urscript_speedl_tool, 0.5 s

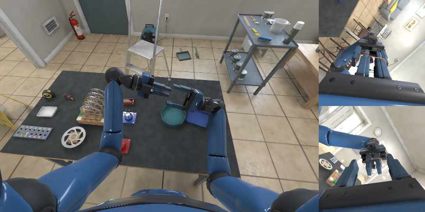R 54 454 390, -94 -34 3, 32 -85 41, 70. L 33 457 414, 94 34 -3, 33 -85 42, 16. Base. Camera 1642, 0 81 59, 100 0 0

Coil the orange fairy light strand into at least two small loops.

speedl(in_tool([-0.008, -0.002, 0.079, 0.00, 0.00, 0.00]), a=5) # right
rq_move(66) # right
speedl(in_tool([0.000, 0.000, 0.000, 0.00, 0.00, 0.00]), a=5) # left
rq_move(211) # left
set_base([0.000, 0.000, 0.000])
